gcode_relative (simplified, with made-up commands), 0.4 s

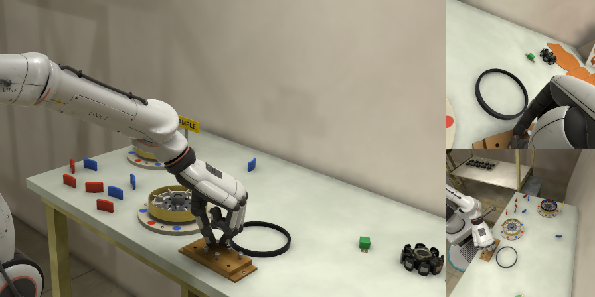R 506 94 890, 0 0 -100, 92 -39 0, 0, tips 21 54 176, 23 80 178, 9 61 97, -14 57 87, -30 57 78. Base. Camera 12 -907 1544, 41 83 -37, 90 -43 4

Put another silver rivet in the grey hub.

G91 G1 X0.1 Y20.7 Z45.0
M100 (middle) 0.1 0.1 -5.3
M100 (ring) 0.2 1.0 -4.4
M100 (little) -0.8 1.5 -4.3
